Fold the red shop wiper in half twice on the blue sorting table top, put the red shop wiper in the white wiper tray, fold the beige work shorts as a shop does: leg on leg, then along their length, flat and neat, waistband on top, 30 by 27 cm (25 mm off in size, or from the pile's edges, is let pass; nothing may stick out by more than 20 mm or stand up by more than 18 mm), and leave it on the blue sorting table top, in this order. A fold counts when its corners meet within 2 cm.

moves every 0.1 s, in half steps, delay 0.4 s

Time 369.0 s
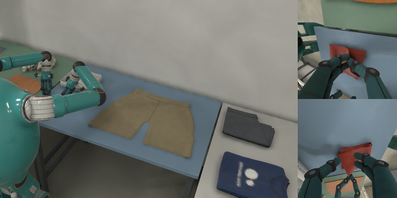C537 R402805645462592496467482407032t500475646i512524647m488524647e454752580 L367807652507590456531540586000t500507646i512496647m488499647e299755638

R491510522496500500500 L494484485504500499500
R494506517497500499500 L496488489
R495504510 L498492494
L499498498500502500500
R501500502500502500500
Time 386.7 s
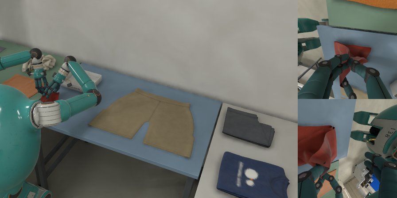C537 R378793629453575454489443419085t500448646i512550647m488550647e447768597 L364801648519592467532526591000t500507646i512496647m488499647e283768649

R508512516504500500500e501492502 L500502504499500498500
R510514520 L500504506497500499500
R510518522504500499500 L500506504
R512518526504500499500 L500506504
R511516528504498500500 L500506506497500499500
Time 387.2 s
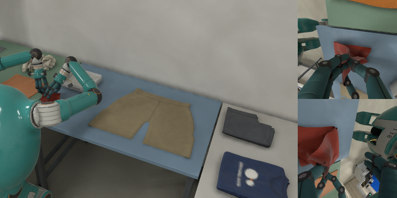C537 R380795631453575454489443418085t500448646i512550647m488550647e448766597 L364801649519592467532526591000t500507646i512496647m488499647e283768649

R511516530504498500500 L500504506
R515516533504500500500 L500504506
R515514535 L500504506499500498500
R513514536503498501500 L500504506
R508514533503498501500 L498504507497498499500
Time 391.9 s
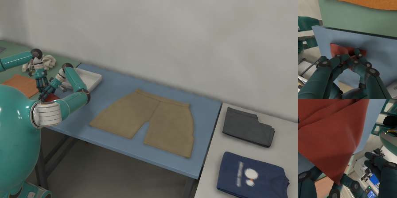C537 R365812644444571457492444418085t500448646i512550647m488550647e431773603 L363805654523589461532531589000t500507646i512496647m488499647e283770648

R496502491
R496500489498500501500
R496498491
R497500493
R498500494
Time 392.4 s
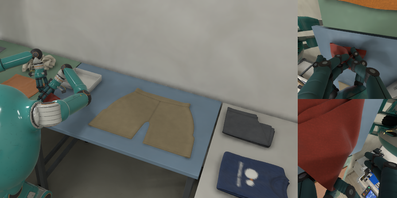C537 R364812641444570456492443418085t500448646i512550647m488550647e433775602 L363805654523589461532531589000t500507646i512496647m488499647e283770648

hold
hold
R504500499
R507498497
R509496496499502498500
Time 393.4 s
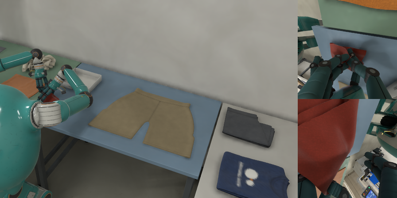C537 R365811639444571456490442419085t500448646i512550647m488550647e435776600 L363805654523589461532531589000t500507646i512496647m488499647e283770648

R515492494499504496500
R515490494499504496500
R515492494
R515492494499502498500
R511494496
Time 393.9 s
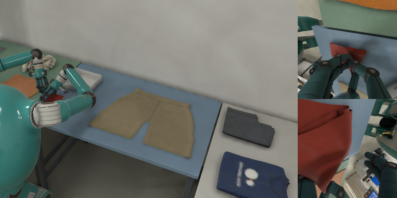C537 R370809637446573458486443419085t500448646i512550647m488550647e440774599 L363805654523589461532531589000t500507646i512496647m488499647e283770648

R507496497499502498500
hold
hold
hold
hold
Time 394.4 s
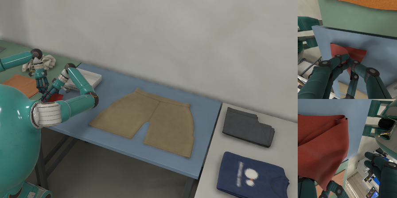C537 R373807636446573458484442420085t500448646i512550647m488550647e444773597 L363805654523589461532531589000t500507646i512496647m488499647e283770648

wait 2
R502502499499500498500
R504502500499498496500
R507504502500498494500
R509506501500498494500
R511506500499498492500
R511506500499498492500
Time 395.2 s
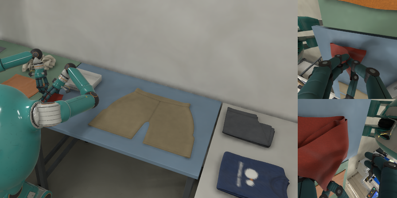C537 R374807635447574458483442420085t500448646i512550647m488550647e443773598 L363805654523589461532531589000t500507646i512496647m488499647e283770648

R509504501497498493500
R511504502497498493500
R511504502498498490500
R511504500498498490500
R509502501498498494500
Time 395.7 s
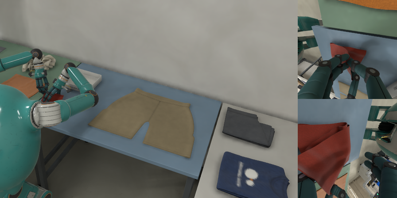C537 R376809636453577456481443420085t500448646i512550647m488550647e443771599 L363805654523589461532531589000t500507646i512496647m488499647e283770648

R505502502499498496500
R503502501
hold
hold
hold
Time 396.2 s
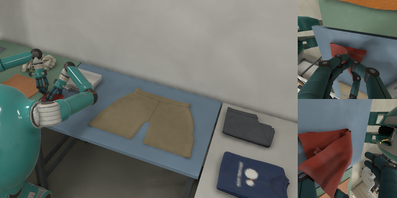C537 R379810636459579454478442421085t500448646i512550647m488550647e441769600 L363805654523589461532531589000t500507646i512496647m488499647e283770648

R501500502t500511500i500492500m500492500
R501500504t500514500i500489500m500489500
R502500506499500498500t500513500i500488500m500489500
R502502506t500506500i500488500m500488500
R502502506t500506500i500488500m500488500
R502502506500498500500t500511500i500488500m500488500
R502502506t500512500i500488500m500488500
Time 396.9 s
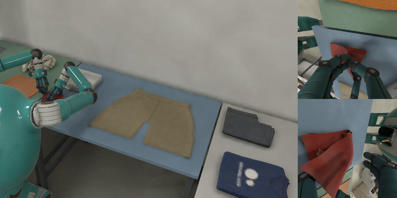C537 R380810637460579454478443421068t500458646i512543647m488543647e441769600 L363805654523589461532531589000t500507646i512496647m488499647e283770648

R502502506499500498500t500512500i500489500m500489500
R502502506t500506500i500494500m500494500
R502502506499498498500t500506500i500495500m500495500
R502502506t500505499i500496499m500496499
R502502506t500503500i500498500m500498500
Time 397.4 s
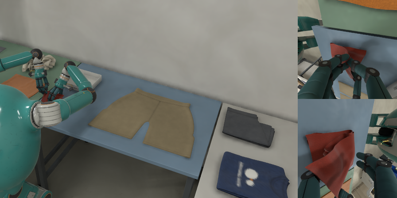C537 R380811638461579453478442421038t500472646i512526647m488527647e439768601 L363805654523589461532531589000t500507646i512496647m488499647e283770648

R502504506
R502502506
R502502506501500497500
R500502506
R500502506499498498500
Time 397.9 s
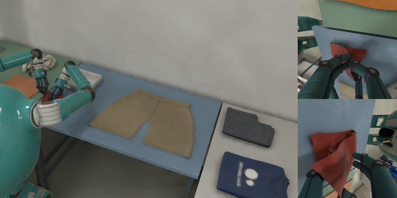C537 R381811640462579452478442421024t500479645i512520647m488520647e438768602 L363805654523589461532531589000t500507646i512496647m488499647e283770648

R502502506
R502502506
R502502506
R502500506
R501500504499500498500
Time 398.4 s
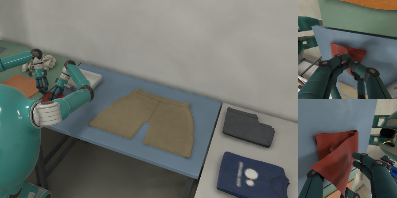C537 R381812642464580452478443421024t500479646i512520647m488520647e436767603 L363805654523589461532531589000t500507646i512496647m488499647e283770648

hold
hold
hold
hold
hold
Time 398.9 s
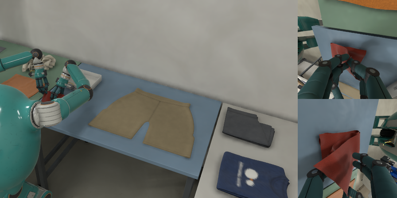C537 R382812643465580452478442421024t500479646i512520647m488520647e434767604 L363805654523589461532531589000t500507646i512496647m488499647e283770648

R501504504500498500500t500506500i500494500m500494500
R503506507
R503504507t500506500m500494500
R502504506t500506500i500494500m500494500
R501504504t500506500i500494500m500494500
R501504504t500506500i500494500m500494500
R500504506t500506500i500494500m500494500
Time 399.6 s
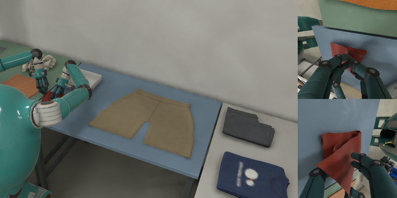C537 R382813644465580451478442421014t500484646i512515647m488515647e433766605 L363805654523589461532531589000t500507646i512496647m488499647e283770648

Rt500506500i500494500m500494500
R501502502t500506500i500494500m500494500
Rt500507499i500493499m500493499
Rt500505498i500495498m500495498
Rt500511495i500491496m500491496
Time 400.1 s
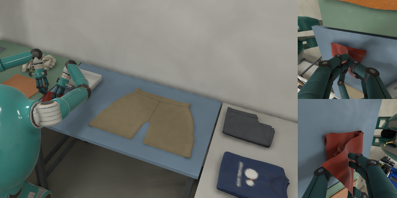C537 R382814645465580451478442421000t500492646i512508647m488508647e432766605 L363805654523589461532531589000t500507646i512496647m488499647e283770648

Rt500516492i500487494m500487494
Rt500517491i500486493m500486493
Rm500486494
Ri500486494
hold
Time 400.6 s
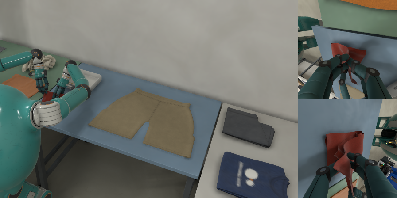C537 R382814645465580451478443421000t500493647i512507648m488506648e432766605 L363805654523589461532531589000t500507646i512496647m488499647e283770648

hold
R500496500502500499500
R501494497
R500490494504500499500
R498488490506500498500
R500486489506502500500
R500486489506502500500
R498486490506500498500
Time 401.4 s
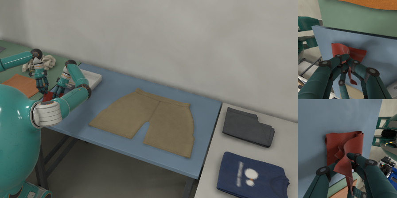C537 R382813645466581453478444420000t500494647i512506648m488506648e433766605 L363805654523589461532531589000t500507646i512496647m488499647e283770648

R496486491506500498500
R496486491506500498500e519490493
R498488490506500498500
R498490490504500500500
R500494494504500500500
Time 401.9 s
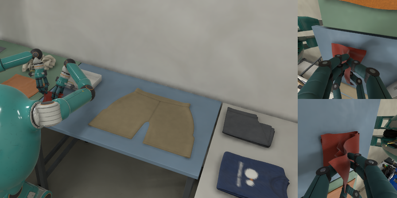C537 R382810642467584458477449417000t500494647i512506648m488506648e439766602 L364805654523589461532531589000t500507646i512496647m488499647e283770648

hold
R500498500
hold
hold
hold
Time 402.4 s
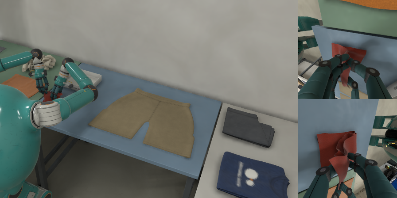C537 R382807640467587462476454415000t500493647i512506648m488506648e442764601 L364805654523589461533531589000t500507646i512496647m488499647e283770648

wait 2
R499500498 L499498498
R498498494 L499494496503500501500
R499494492502500499500 L500492494
R499494492504500499500 L498490490
R500494489506500498500 L497486486503500501500
R499492485506500498500 L498484484
R496490484506500498500 L500482483503500501500
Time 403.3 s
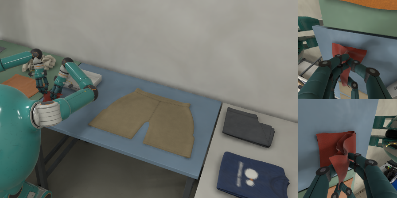C537 R381806639468587462476454414000t500493647i512506648m488506648e443764601 L363804653522590462532530590000t500507646i512496647m488499647e283770648

R496492484506500498500 L497484482
R498494484506500498500 L497486482502500499500
R497496482507500497500 L497488480504500500500
R496496482507500497500 L497488480504500500500
R496496484508500499500 L497488480504500500500
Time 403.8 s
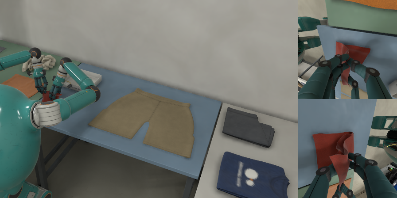C537 R381804636469589467475459412000t500494647i512506648m488506648e446764599 L363800649522591464532529590000t500507646i512496647m488499647e282768648

R498496484508498499500 L496490478504500500500
R497496482507500497500 L498490477506500500500
R495496481509500496500 L496490478
R495498481509500496500 L496492478504502499500
R497498482507500497500 L495494476506502500500
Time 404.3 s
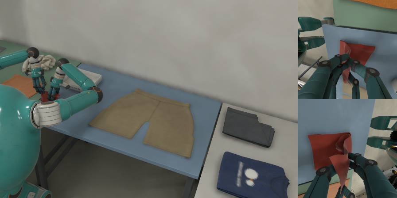C537 R380803631471592474475466409000t500494647i512506648m488506648e450764596 L362797643521592467532525591000t500507646i512496647m488499647e280767648

R498498484508500499500 L496494478506500500500
R497498486506500500500 L495494481504500500500
R497500486504500499500 L496496484
R498500490504500499500 L498498488502500499500
R498500494 L499500492
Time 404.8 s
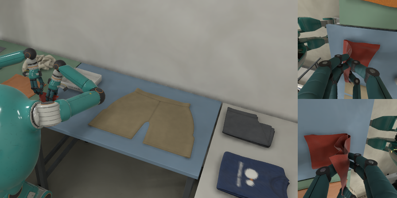C537 R379803626474595481474475407000t500494647i512506648m488506648e454764594 L361794637522594473533520592000t500507646i512496647m488499647e279766648

R499500498502500499500 L499500496
hold
hold
hold
R501500502 L501500504
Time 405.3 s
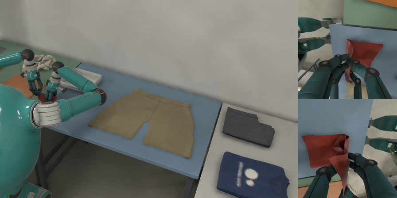C537 R379802624474596485474478406000t500494647i512506648m488506648e455764593 L361794634522594475532517593000t500507646i512496647m488499647e278766648

R501502504498500501500 L502502506
R505502507496500501500 L505502509499500503500
R505502509494500502500 L507504512496500501500
R507502512493500503500 L506504517496500501500
R505504513492502501500 L507506519496500501500
